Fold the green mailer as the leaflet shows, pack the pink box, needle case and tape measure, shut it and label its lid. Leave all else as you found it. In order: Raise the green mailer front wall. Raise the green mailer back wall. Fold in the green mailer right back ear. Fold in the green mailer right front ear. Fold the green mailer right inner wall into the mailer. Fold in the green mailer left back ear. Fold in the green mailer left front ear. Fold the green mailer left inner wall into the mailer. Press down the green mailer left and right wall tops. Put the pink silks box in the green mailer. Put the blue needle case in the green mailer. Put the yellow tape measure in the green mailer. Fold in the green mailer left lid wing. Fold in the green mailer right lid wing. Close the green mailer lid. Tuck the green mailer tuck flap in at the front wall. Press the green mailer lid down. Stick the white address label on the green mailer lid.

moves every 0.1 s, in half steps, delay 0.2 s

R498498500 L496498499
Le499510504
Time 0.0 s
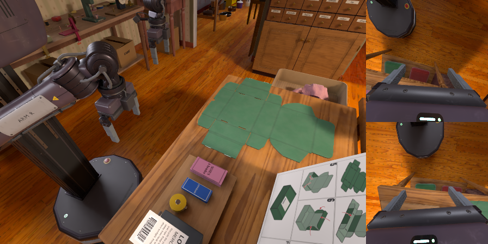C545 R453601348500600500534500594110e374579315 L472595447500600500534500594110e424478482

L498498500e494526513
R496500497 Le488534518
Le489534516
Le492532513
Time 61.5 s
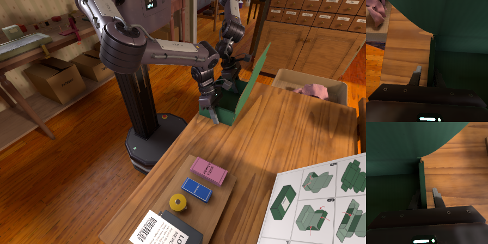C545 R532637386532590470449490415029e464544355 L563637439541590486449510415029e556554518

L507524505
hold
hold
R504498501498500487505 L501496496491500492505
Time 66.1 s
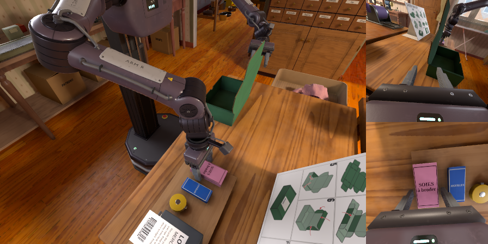C545 R513636329514599491448500415067e436535345 L584608448473532409404488524051e548542556

hold
R498498502500500500496
hold
R500498500500500500496
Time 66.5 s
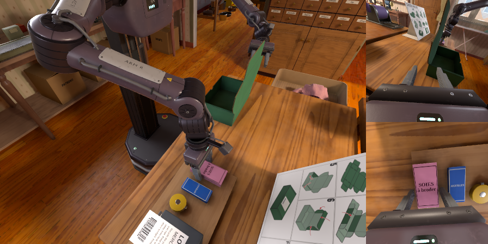C545 R513636329515598491448500415063e436535345 L584608448473532409404488524051e548542556

hold
R498498502498500500496
hold
R498498502500500500496
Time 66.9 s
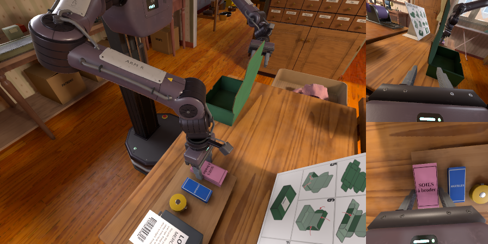C545 R513636329515598491448500415055e436535345 L584608448473532409404488524051e548542556

hold
R498500500500500500496
R498500500500500500505
hold
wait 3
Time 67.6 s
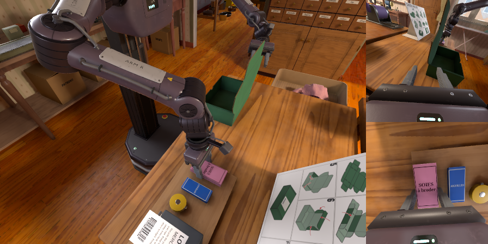C545 R513636329515598491448500415053e436535345 L584608448473532409404488524051e548542556

R500500502
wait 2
R497478504 L509500498492514499500
R497454507 L520500493482526497500
R498434524 L524498492481528494500
R496428546 L521498494483526495500
R495442570 L515496497485522495500
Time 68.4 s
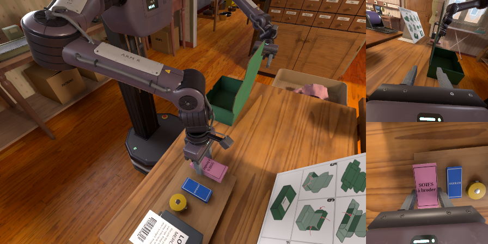C545 R513626333515598491448500415053e433532344 L588608447458523412409495542051e552545546

R493466590e502486498 L509496498489516496500
R494476597 L504496499494510499500
R496480599
R496480599
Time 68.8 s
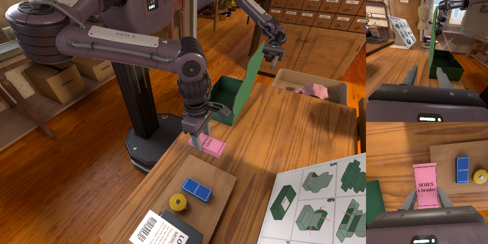C545 R512618353515598490448500415053e432529344 L591608446449517416415500552051e556548535

R498482599
R506484599e554490504
R515486596e574470508
R530492591e592468517
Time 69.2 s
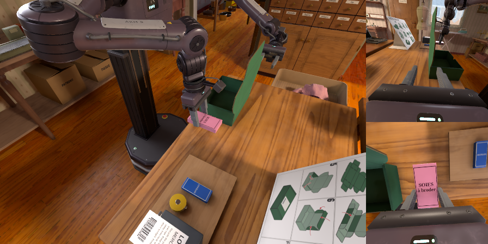C545 R513614375515598491448500415053e440528344 L591608446449517416415500552051e556548534

R543498587e600470529 L498500502e501504492
R549498586e603476537 Le501504496
R551498585e599478547
R554502581e594486554
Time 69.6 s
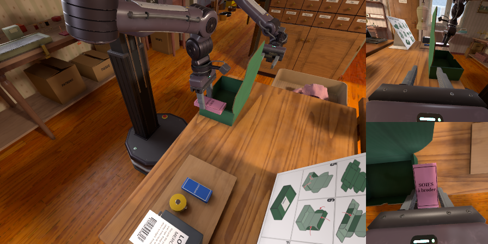C545 R523614394514599491448499415053e461521351 L591608446449517416415500552051e556548534

R553504575e581496556
R546504557500498498500
R536502537
R517502517
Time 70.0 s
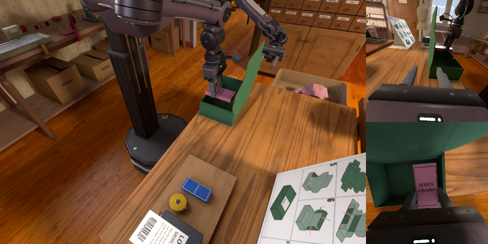C545 R533615408515598490448499414053e479520362 L591608447449517416415500552051e556548535

hold
hold
hold
hold
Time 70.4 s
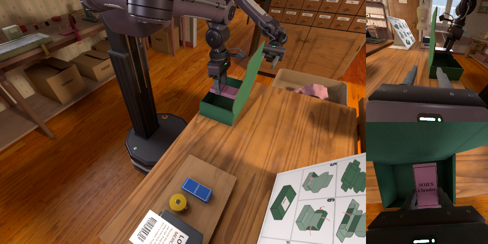C545 R536615411515598491448500414053e481520364 L591608446449517416415500552051e556548535

hold
R500522498
R503548496
R503566496
R498570498
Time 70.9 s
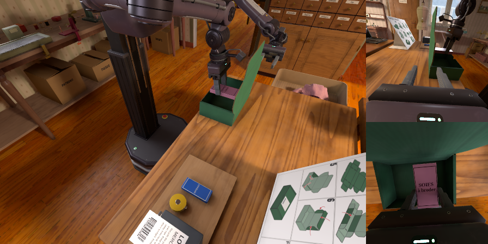C545 R536621410515598491448500414053e482523365 L591608447449517416415500552051e556548535

R496558499
R498542500
R498534500
R496528499500500500514
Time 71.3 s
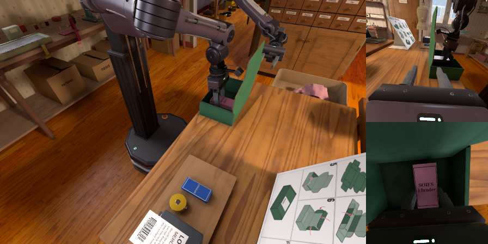C545 R537634410515598491448500414053e483531367 L591608447449517416415500552051e556548535

R496514499
R498502500
hold
hold
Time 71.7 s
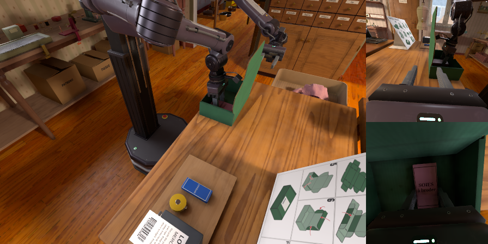C545 R536638410515598491449500414053e484533367 L591608447449517416415500552051e556548535

hold
hold
hold
hold
hold
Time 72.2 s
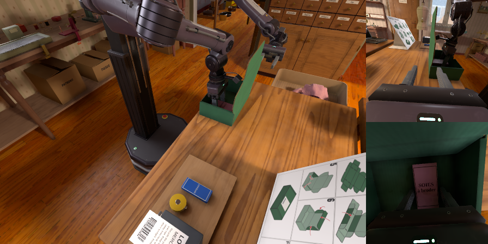C545 R536638410515598491449500414067e484533367 L591608447449517416415500552051e556548535

R498498498
hold
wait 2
R496472499
R494442499
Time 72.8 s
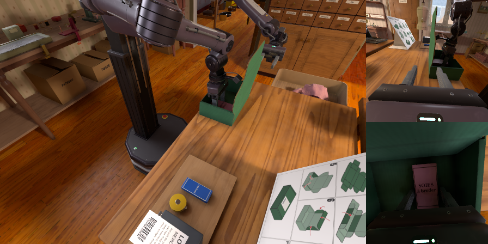C545 R536637410515598491449500414067e484533367 L591608447449517416415500552051e556548535

R491418496e490450486
R480408488500500500496
R460420466
R441444444500500500496
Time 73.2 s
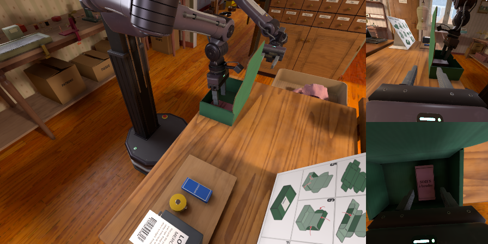C545 R535621409515598491449500414067e480523363 L591608447449517416415500552051e556547534

R437470425
R439490413500500500496
R442500408
R450502405e411494467
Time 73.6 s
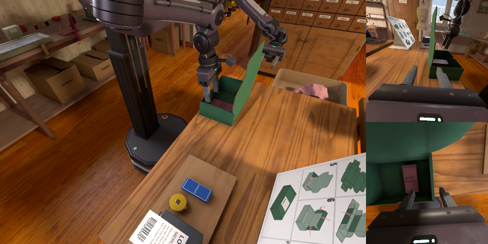C545 R522613393516598491449500414063e462519351 L591608446449517416415500552051e556548534

R461502401
R472504399500500502497
R477506396
R479506396
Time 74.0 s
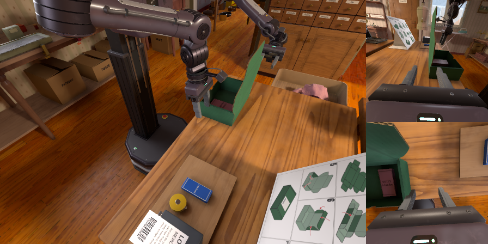C545 R513614368515599491449500414056e442519345 L591608447449517416415500552051e556548535

R479506396
R477504396e460498499
R477504396
R478504398
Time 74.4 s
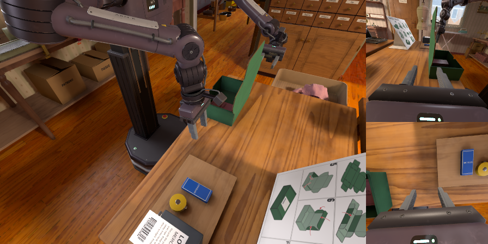C545 R508616344515599491449500414056e430520344 L591608446449517416415500552051e556548535

R478506398
R479506403
R482504419
R488502443
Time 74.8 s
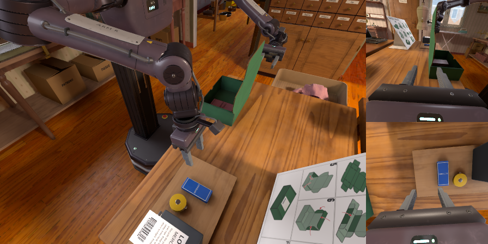C545 R504618322514599491449500414056e426521344 L591608446449518416415500552051e556548535

R493498472
R497498493
hold
hold
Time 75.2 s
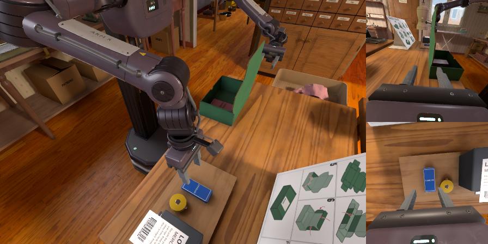C545 R503618316515599491449500414056e426521344 L591608446449518416415500552051e556548535

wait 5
R499498504
hold
hold
hold
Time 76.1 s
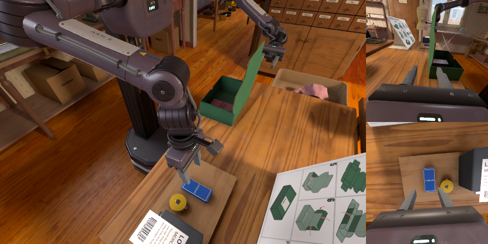C545 R503618317515598491449499414056e426521344 L591608446449518416415500552051e556548535

R500516498500500498496
R501536492
R502552488500502500496
R502558488
R501548492
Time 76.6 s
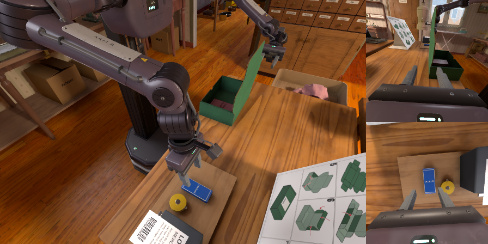C545 R503625315515598491448500415056e429524344 L591608446449518416415500552051e556548535

R500534498500500500497
R498526502
R498522502
R498512502
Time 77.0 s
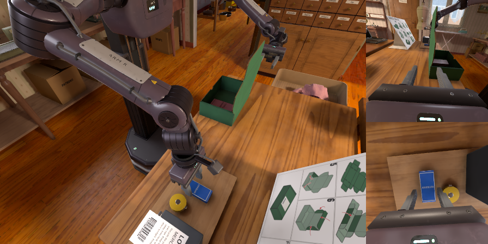C545 R504634314515599491448500415052e433527344 L591608446449518416415500552051e556548535

hold
hold
R500498502498500500496
hold
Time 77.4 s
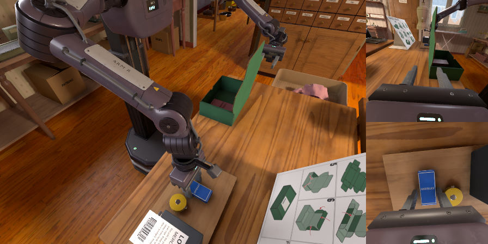C545 R504636314515599491448500415049e434528344 L591608446449518416415500552051e556548535

R498498502500500500496
hold
R498498500500500500496
hold
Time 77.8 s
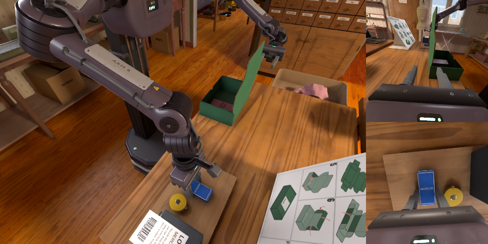C545 R504636314515598491448500415041e434528344 L591608446449518416415500552051e556548535

R500498502500500500496
hold
R498498502500500500496
R498498502500500500505
hold
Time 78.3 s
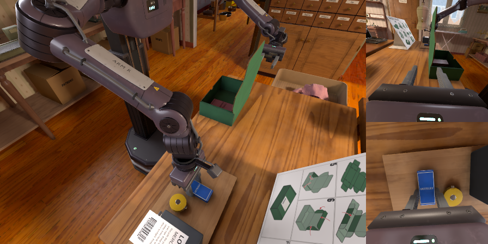C545 R504636314514599491448500415039e434528344 L591608446449518416415500552051e556548535

hold
R499472506
R498444512
R500428533
R503430562
R507450585e486480501
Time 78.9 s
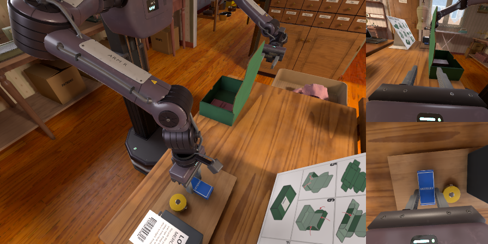C545 R504626317515598491448500415039e429525344 L591608446449518416415500552051e556548535

R512472600e500488500
R513482606e510490500
R512484608
R512484608
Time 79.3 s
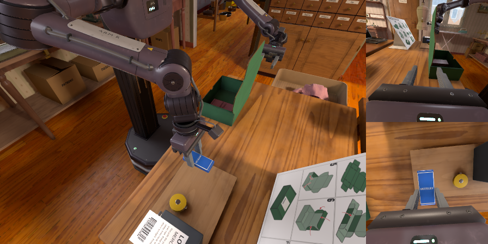C545 R506619338515598490448499415039e427521344 L591608446449517416415500552051e556548535

R512484608
R512484608
R515484606
R521488606e573490510
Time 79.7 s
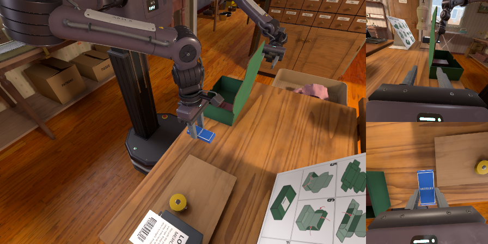C545 R509615362515598490448499415039e435521344 L591608446449517416415500552051e556548535

R530492603e587490516
R543494597500498500500e601494527
R552498593e603498535
R556500592e600502543
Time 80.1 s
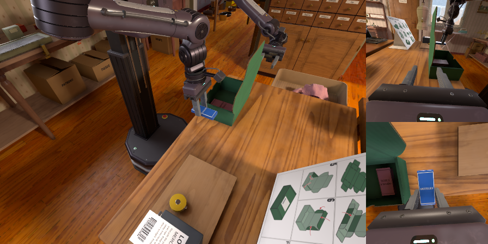C545 R515613382514599491448499415039e453519348 L591608446449517416415500552051e556548535

R556500592e598504553
R557500590
R559502588500500498500
R561504587
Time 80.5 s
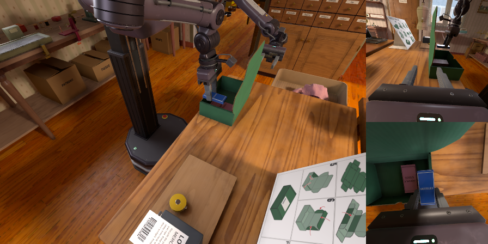C545 R530614405514599490448499414039e475519360 L591608447449517416415500552051e556548535

R558504582e572488581
R548502568e556482571
R536500549
R516500525
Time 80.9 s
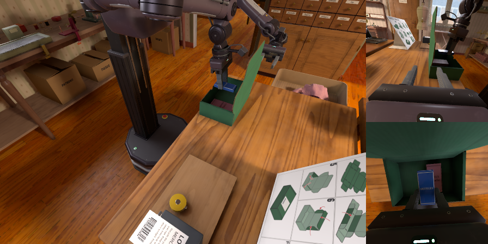C545 R543615423515598490448499414039e491519376 L591608447449517416415500552051e556548535

hold
hold
hold
hold
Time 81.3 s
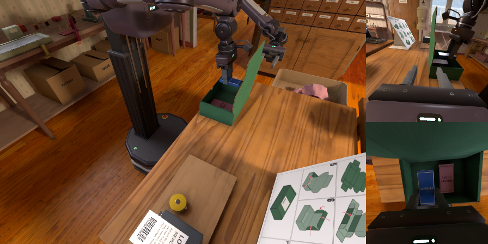C545 R545615427515598491448500414039e493519379 L591608447449517416415500552051e556548535

hold
hold
R496498497
hold
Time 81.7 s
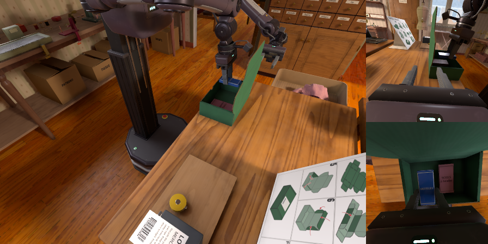C545 R545615427515598491448500414039e493519379 L591608447449517416415500552051e556548535

hold
hold
R500522498
R503548496
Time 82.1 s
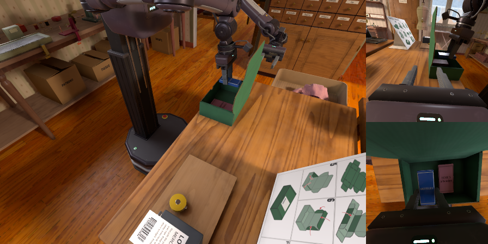C545 R545615426515598491448500414039e493519379 L591608447449517416415500552051e556548535

R501566496
R499570496
R498558500
R498542502
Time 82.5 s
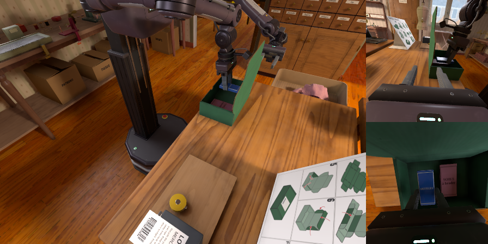C545 R546627426515598491448499414039e494527381 L591608447449517416415500552051e556548535

R496532499
R496526499500500500513
R498516500
hold
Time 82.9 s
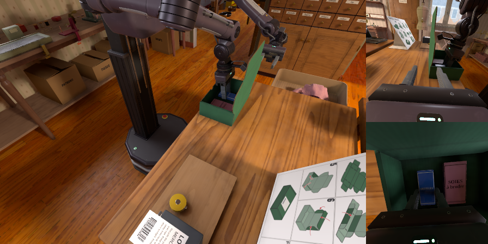C545 R546637426515598491448499414039e495532382 L591608447449517416415500552051e556548535

hold
hold
hold
R496474499
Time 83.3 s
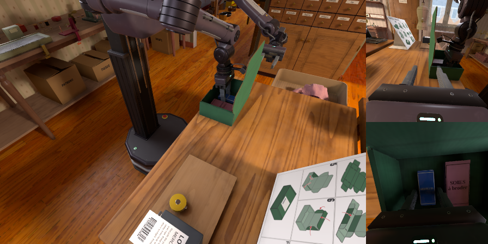C545 R546638426515598491448499414052e495533383 L591608447449517416415500552051e556548535

R494446499
R491424492e493454482
R483414483e483448472
R463432459e464454451
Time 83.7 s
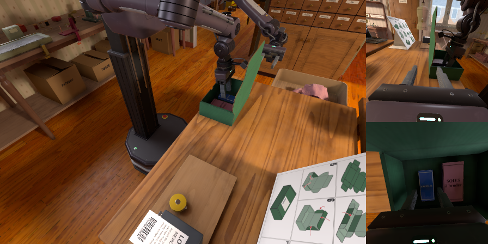C545 R545628425515598491448500414052e494526380 L591608447449517416415500552051e556548535

R443458433
R437472421
R438476419500500500514
R438482417
